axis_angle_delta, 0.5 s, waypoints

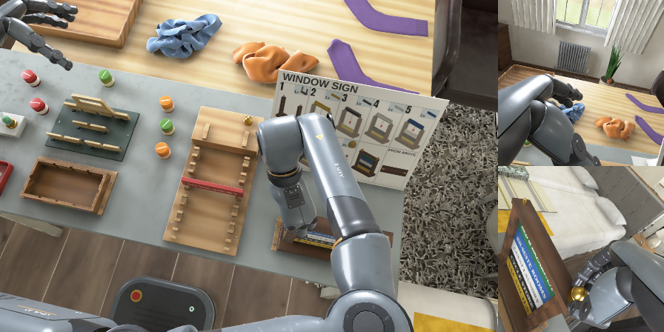R 400 -407 1080, 0 -1 -100, -85 -53 1, 17, tips 17 29 123, 25 63 125, 6 63 125, -13 41 59. L 577 80 1316, 24 -70 -67, -94 -35 3, 96, tips 17 13 122, 29 -106 123, 6 -107 125, -18 -107 121. Base. Camera 197 -344 1858, 35 8 -93, 21 -98 0

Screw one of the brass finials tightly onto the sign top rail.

right position: -0.3 0.0 0.0; rotation: 0.00 -0.01 -1.00 62.2; gripper: 0.2; thumb: 0.2 1.4 -0.4; index: -0.1 -0.8 -0.2; middle: 0.0 -0.7 -0.3; ring: 0.0 0.1 -0.1
left position: -0.1 0.0 0.1; rotation: -0.23 -0.73 -0.64 0.1
base: 0.0 0.0 0.0
